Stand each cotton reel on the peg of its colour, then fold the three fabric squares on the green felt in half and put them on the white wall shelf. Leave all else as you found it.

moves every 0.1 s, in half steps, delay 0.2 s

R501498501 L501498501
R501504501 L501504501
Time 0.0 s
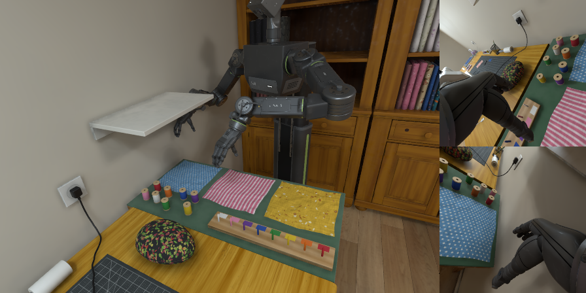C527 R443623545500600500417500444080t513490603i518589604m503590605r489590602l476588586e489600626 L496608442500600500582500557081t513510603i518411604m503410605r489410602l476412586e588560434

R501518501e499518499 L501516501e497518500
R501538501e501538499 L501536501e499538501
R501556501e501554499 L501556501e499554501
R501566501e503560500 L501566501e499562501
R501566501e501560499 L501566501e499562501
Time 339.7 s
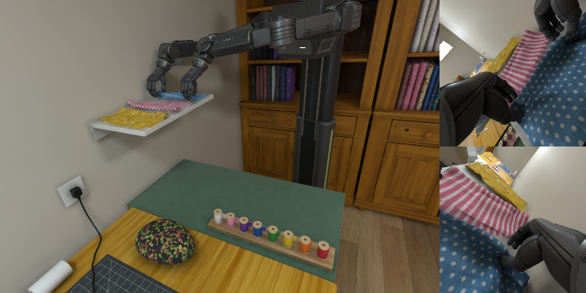C527 R426561515497600496436495423022t513521604i518556605m503557605r490556602l476558592e490520593 L463561495497600497575505566022t513478605i517444605m503444605r490444602l477443592e556509488

R496494484 L498494486
R498492486 L498494486
R498492486 L498492486
R498492486 L496492484
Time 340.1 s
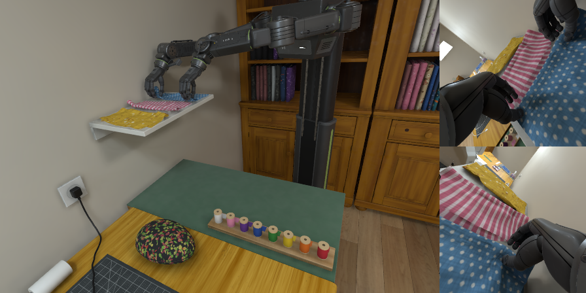C527 R424560512497600496436495423020t513523605i518556605m503556605r490556602l476558592e491519589 L462560493497600497575505566020t513477605i517444605m503445605r490444602l477442592e555509489

R496490484 L496490487
R496488484 L496488487
R498488486 L498488489
R502490490
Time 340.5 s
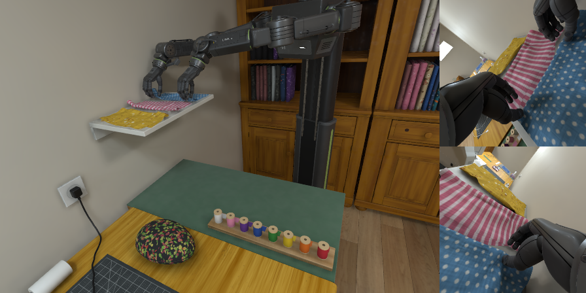C527 R423560510497600496436495423020t513523605i518556605m503556605r490556602l476558592e491517584 L461559490497600496575505566020t513477605i517444605m503445605r490444602l477442592e555508490

R503494494
L506496497
hold
hold
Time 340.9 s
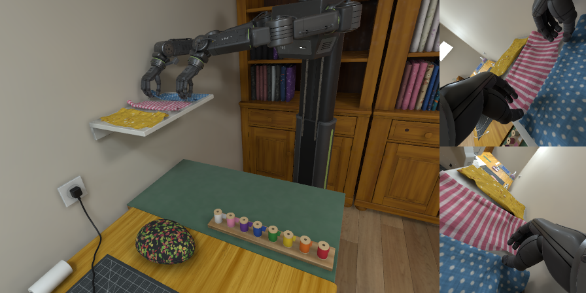C527 R422558508497600496436495423020t513523605i518556605m503556605r490556602l476558592e492516581 L460558489496600497575505566020t513477605i517444605m503445605r490444602l477442592e554508491

hold
hold
hold
R507496502 L507498499
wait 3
R507494502 L507492499
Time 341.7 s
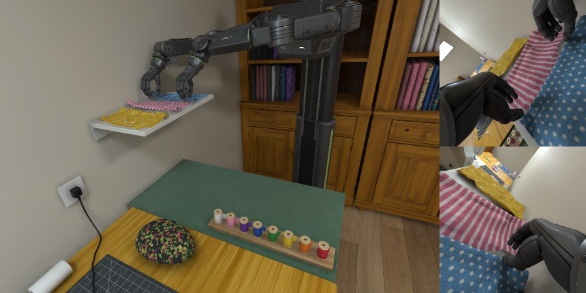C527 R422558508496600496436495423020t513523605i518556605m503556605r490556602l476558592e492516580 L460558489496600496575505566020t513477605i517444605m503445605r490444602l477442592e555508490

R508490500 L508484500
R508482500 L510472502500498500500
R508476500 L513462502
R508468503 L522454504500496500500
R510464505 L535450506
